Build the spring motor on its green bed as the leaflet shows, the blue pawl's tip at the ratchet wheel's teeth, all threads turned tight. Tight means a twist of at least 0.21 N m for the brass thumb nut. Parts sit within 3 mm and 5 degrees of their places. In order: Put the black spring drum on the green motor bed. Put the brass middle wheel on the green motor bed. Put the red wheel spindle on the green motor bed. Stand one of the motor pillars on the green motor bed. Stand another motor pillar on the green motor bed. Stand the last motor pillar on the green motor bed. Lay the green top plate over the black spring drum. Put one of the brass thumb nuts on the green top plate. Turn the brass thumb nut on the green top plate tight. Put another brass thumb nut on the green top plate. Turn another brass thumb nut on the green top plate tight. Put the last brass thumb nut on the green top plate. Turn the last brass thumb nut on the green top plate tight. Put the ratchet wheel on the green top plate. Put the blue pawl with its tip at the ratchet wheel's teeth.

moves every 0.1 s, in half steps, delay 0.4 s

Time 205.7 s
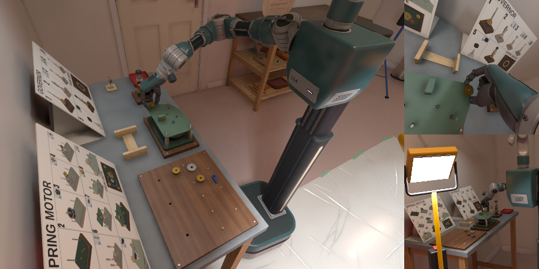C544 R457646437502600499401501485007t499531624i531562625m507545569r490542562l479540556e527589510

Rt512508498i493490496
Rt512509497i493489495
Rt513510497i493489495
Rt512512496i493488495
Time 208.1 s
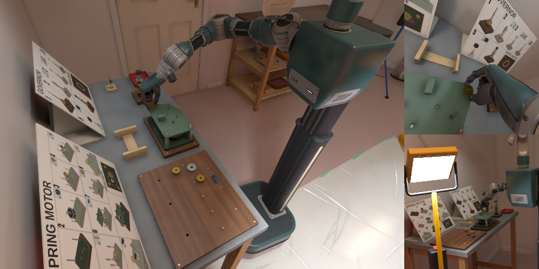C544 R457646437501600499401501485005t504533625i528561626m507545569r490542562l479540556e527589510

Rt511514495i495487495
hold
Rt504499500i497501500
Rt501496500i499504500
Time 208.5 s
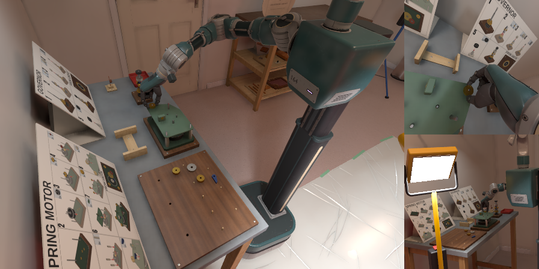C544 R457646437502600499401501485010t509529625i521564625m507545569r490542562l479540556e527589510

Rt500495500i500505500
Rt497497500i504503500
Rt490501500i510500500
Rt485505500i514495500
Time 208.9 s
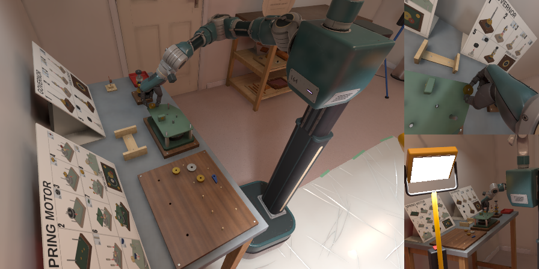C544 R457646437502600499401501485013t516527625i515565625m507545569r490542562l479540556e527589510

Rt485508500i513493500
Rt493509499i506492499
Rt503511499i498489498
Rt510514498i493486496
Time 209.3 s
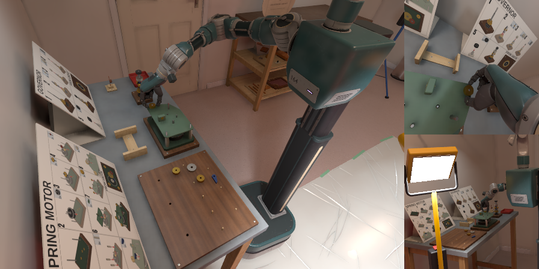C544 R457646437502600499401501485018t510524625i522569625m507545569r490542562l479540556e527589510

Rt512509499
Rt511508499i494490497
Rt512508499
Rt512508498i493490496
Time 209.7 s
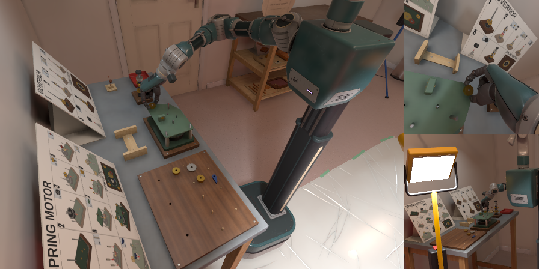C544 R457646437502600499401501485003t501534624i530560625m507545569r490542562l479540556e527589510

Rt512509497i493489495
Rt512510496i492489495
Rt512512496i493488495
Rt511513496i494487496
